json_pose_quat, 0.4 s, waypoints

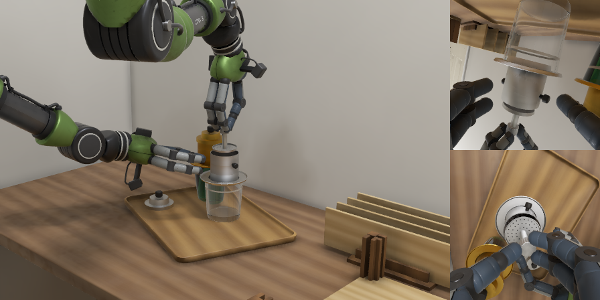R 604 -20 203, -10 -1 -99, -99 -11 10, 7, tips 0 -12 144, 12 12 146, -12 13 146. L 567 25 125, 60 -78 -19, 77 63 -15, 68, tips 0 43 146, 12 -42 147, -12 -42 147. Base. Camera -383 -856 532, 73 62 -28, 65 -76 1
{"right": {"position": [0.604, -0.020, 0.203], "rotation": [0.039, 0.744, -0.666, -0.034], "gripper": 0.007, "thumb": [0.000, -0.012, 0.144], "index": [0.012, 0.012, 0.146], "middle": [-0.012, 0.013, 0.146]}, "left": {"position": [0.567, 0.025, 0.125], "rotation": [0.547, 0.286, 0.717, -0.325], "gripper": 0.068, "thumb": [0.000, 0.043, 0.146], "index": [0.012, -0.042, 0.147], "middle": [-0.012, -0.042, 0.147]}, "base": [0.000, 0.000, 0.000]}

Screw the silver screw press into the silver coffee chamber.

{"right": {"position": [0.605, -0.019, 0.201], "rotation": [0.047, 0.743, -0.666, -0.045], "gripper": 0.000, "thumb": [0.000, -0.004, 0.141], "index": [0.012, 0.007, 0.144], "middle": [-0.012, 0.005, 0.143]}, "left": {"position": [0.573, 0.017, 0.123], "index": [0.012, -0.043, 0.147], "middle": [-0.012, -0.043, 0.147]}}
